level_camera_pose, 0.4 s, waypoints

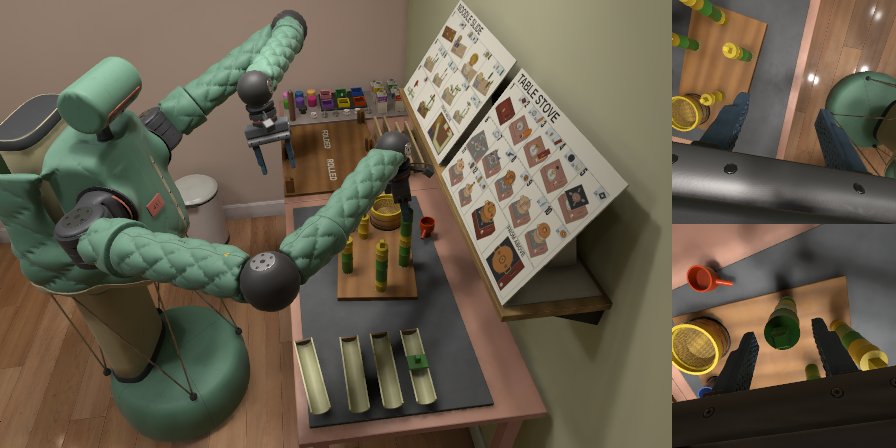R 158 909 1085, 20 98 0, -2 0 -100, 54. L -183 760 1103, 18 96 -23, -98 17 -9, 66. Camera 1155, -3 66 75, 100 4 0
R539727521520598500498500400054 L454690526518596477402517491066

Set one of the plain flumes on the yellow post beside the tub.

R530718514520598498480502402066
